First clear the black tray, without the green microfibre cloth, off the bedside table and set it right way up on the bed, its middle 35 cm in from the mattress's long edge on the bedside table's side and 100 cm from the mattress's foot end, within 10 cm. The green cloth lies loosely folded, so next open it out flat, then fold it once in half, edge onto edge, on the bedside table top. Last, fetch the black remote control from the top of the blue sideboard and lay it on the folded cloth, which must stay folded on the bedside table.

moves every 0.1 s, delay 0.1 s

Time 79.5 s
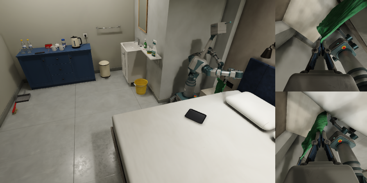C535 R841818774497600508433504426002e822741695 L828819815502600493447495416002e795730887

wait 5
R492501502499500500500 L490503504500500500500
R483505505 L481507507500500501500
R477509507499500501500 L476510509
R475510507 L473511510500499502500
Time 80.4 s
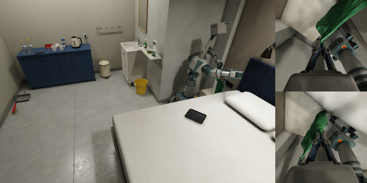C535 R837820775497600508433503426002e823742695 L824820817502600492446494416002e794731888

R474511507498501501500 L472513510500500503500
R473511507498501502500 L472513510e497504508
R473512508 L471513511500500502500e496503510
R474512508499500501500e508504515 L472512511499500502500e497505510
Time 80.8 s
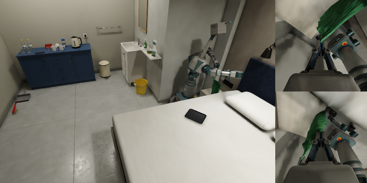C535 R826825778494600506433501426002e825744699 L813826820499600492446493416002e793732893

R476514507 L474515511500500502500
R481516507499500501500 L479518510
R493521506499500499500 L491522510501499500500
R507525506500501497500 L505526509501499498500
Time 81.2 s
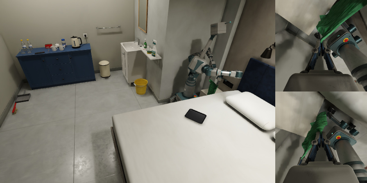C535 R816834783492600506433499426002e830749707 L802834825497600491446491416002e792737896

R518526506501501496500 L516527510502499496500
R524526506501500495500e505513512 L522526511503500494500e504523500
R527525507501500493500 L526525511503500493500e502528504
R530524508501501492500 L528526512503499493500e502528502
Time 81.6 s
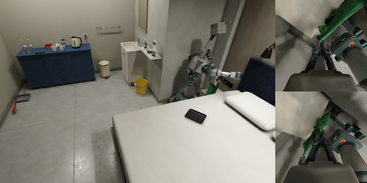C535 R824846786498600508433504426002e832755711 L810846828503600493446496416002e794747896

R530525508501501493500 L529525512503499493500e500530503
R530525508501500493500 L529525513503500493500e500529502
R531524508502500492500 L529525513503499492500
R531524508502501492500e501523509 L529525513503499492500
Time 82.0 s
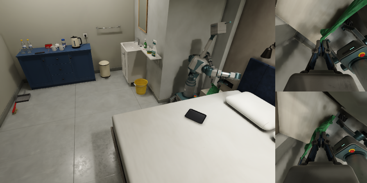C535 R836857790507599510434513426002e833762716 L823858832512599496446503416002e794758896

R531524508502501492500e499527508 L529524513503499492500e499527497
R531524508501501492500e499525511 L529525513503500493500e497531498
R531524508501501492500e500521514 L529525513503500493500e499526493
R532524507502501492500e500519516 L530524513503499492500e502522489
